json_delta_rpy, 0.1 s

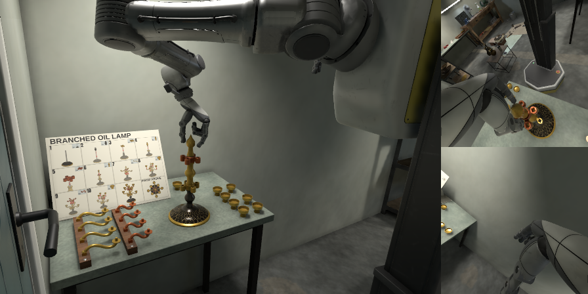R 585 -205 547, 0 -6 -100, 96 28 -2, 104, tips 9 -10 133, 25 112 135, 7 113 135, -11 113 131. L 498 378 290, 2 22 -98, 35 91 21, 23, tips 14 -23 134, 16 -79 136, 7 -47 80, -11 -44 71. Base. Camera -397 569 543, 91 -30 -28, -30 -95 5

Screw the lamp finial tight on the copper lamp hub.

{"right": {"position": {"x": -0.2, "y": 0.3, "z": 0.1}}, "left": {"position": {"x": 0.2, "y": -0.3, "z": -0.5}, "rotation": {"roll": -0.2, "pitch": 0.4, "yaw": 10.6}, "grip": 0.23}}
